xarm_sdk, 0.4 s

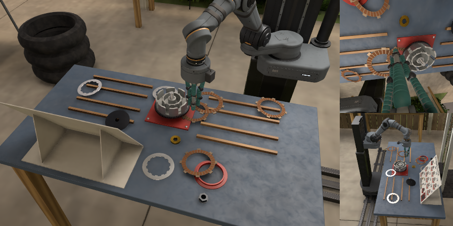R 493 -325 129, 0 0 -100, 60 -80 -1, 20. Base. Camera 1300 -180 893, -68 -20 -70, -27 96 -2
arm.set_servo_cartesian([492.8, -325.0, 129.0, -179.7, 0.1, 36.7])
arm.set_gripper_position(130)
base.move(0.0, 0.0, 0.0)

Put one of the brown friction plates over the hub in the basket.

arm.set_servo_cartesian([476.5, -419.2, 146.1, -180.0, 0.0, 41.1])
arm.set_gripper_position(59)
